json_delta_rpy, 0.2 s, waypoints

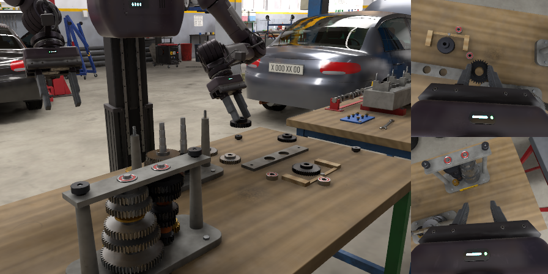R 456 -353 283, 57 0 -82, 0 -100 0, 50. L 447 129 184, 55 14 -82, 24 -97 0, 37. Base. Camera 1292 -513 439, -82 50 -29, 53 85 -1

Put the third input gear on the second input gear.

{"right": {"position": {"x": 0.0, "y": -0.1, "z": 0.0}}, "left": {"position": {"x": -21.8, "y": -47.5, "z": 15.1}, "rotation": {"roll": -0.2, "pitch": 0.1, "yaw": -4.0}, "grip": 0.00}, "base": {"forward": -0.1, "left": 0.1, "turn_left": 0.0}}
